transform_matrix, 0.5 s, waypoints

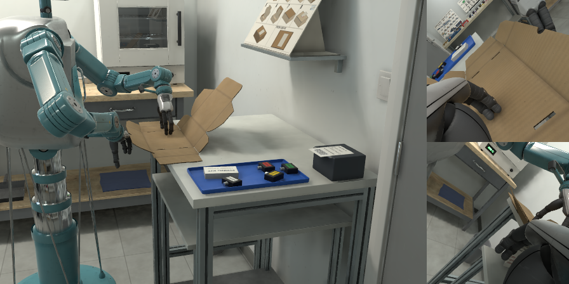R 269 -124 886, 10 20 -98, 40 89 22, 78, tips 15 0 125, 21 93 125, 5 92 126. L 445 39 937, 1 -1 -100, -11 99 -1, 73, tips 16 -2 124, 21 -90 126, 4 -89 125. Base. Camera 226 -1705 1442, 22 93 -30, 97 -23 1
right matrix: -0.911 0.401 0.097 0.269 0.413 0.889 0.198 -0.124 -0.007 0.220 -0.975 0.886; gripper: 0.078; thumb: 0.015 0.000 0.125; index: 0.021 0.093 0.125; middle: 0.005 0.092 0.126
left matrix: -0.994 -0.106 0.012 0.445 -0.107 0.994 -0.007 0.039 -0.011 -0.008 -1.000 0.937; gripper: 0.073; thumb: 0.016 -0.002 0.124; index: 0.021 -0.090 0.126; middle: 0.004 -0.089 0.125
base: 0.000 0.000 0.000

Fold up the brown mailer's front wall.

right matrix: -0.976 0.218 0.030 0.317 0.220 0.967 0.129 -0.126 -0.001 0.132 -0.991 0.944; gripper: 0.079; thumb: 0.015 -0.001 0.125; middle: 0.004 0.094 0.126
left matrix: -0.995 -0.102 0.001 0.443 -0.102 0.995 0.001 0.042 -0.001 0.001 -1.000 0.924; gripper: 0.058; thumb: 0.015 -0.007 0.124; index: 0.021 -0.087 0.126; middle: 0.004 -0.088 0.125
